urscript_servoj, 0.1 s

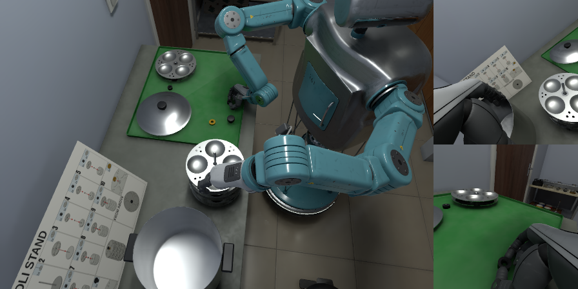R joints 105 11 -132 121 -106 100 49, 402 -198 2, 53 -13 -84, -25 -97 0, 7, tips 18 30 106, 18 62 108, 6 43 71. L joints 120 37 -74 50 95 -94 -7, 604 301 368, -14 -3 -99, -88 45 11, 96, tips 15 12 123, 21 -106 124, 4 -106 125. Torso joints 281. Base. Camera 717 536 989, -17 -49 -86, -93 36 -2
servoj([1.8291, 0.1890, -2.2963, 2.1059, -1.8476, 1.7492, 0.8547]) # right
rq_move(236) # right
set_thumb([0.018, 0.030, 0.106]) # right
set_index([0.018, 0.062, 0.108]) # right
set_middle([0.006, 0.043, 0.071]) # right
servoj([2.0917, 0.6397, -1.2893, 0.8751, 1.6652, -1.6341, -0.1273]) # left
rq_move(0) # left
set_thumb([0.015, 0.012, 0.123]) # left
set_index([0.021, -0.106, 0.124]) # left
set_middle([0.004, -0.106, 0.125]) # left
set_torso([0.281])
set_base([0.000, 0.000, 0.0000])

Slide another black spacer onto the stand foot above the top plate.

servoj([1.8488, 0.1956, -2.2829, 2.1212, -1.8310, 1.7579, 0.8501]) # right
rq_move(255) # right
set_thumb([0.018, 0.035, 0.104]) # right
set_index([0.019, 0.054, 0.104]) # right
set_middle([0.006, 0.043, 0.069]) # right
servoj([2.0917, 0.6403, -1.2892, 0.8760, 1.6653, -1.6341, -0.1269]) # left
set_base([0.000, 0.000, -0.0001])
